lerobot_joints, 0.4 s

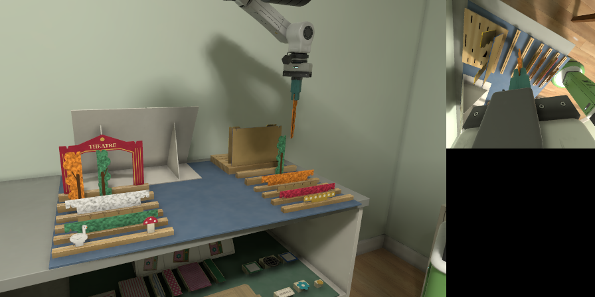R joints 27 104 119 91 -106 -62 -29, 511 -463 311, 0 0 -100, -99 -16 0, 2. Torso joints 605. Base. Camera -15 637 427, 59 -76 -26, -78 -62 3
{"j1.pos": 27.1, "j2.pos": 104.4, "j3.pos": 118.7, "j4.pos": 90.6, "j5.pos": -106.0, "j6.pos": -62.1, "j7.pos": -29.3, "grip.pos": 2, "t1.pos": 604.6, "forward.pos": 0.0, "left.pos": 0.0, "turn_left.pos": 0.0}

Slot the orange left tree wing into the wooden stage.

{"j1.pos": 26.3, "j2.pos": 107.6, "j3.pos": 118.6, "j4.pos": 85.1, "j5.pos": -112.2, "j6.pos": -64.6, "j7.pos": -54.9, "grip.pos": 0, "t1.pos": 603.8, "forward.pos": -0.2, "left.pos": 0.1, "turn_left.pos": 0.0}
